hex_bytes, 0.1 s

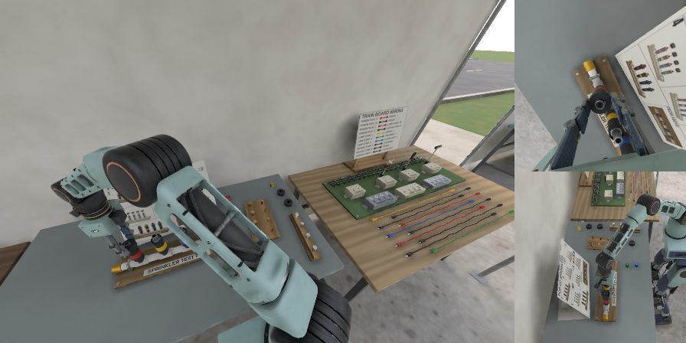R -470 587 322, -1 100 0, -16 0 99, 47. Base. Camera 753, 0 62 78, 100 0 0

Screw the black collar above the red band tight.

8008017F57FD7FC9D2BE2800800800
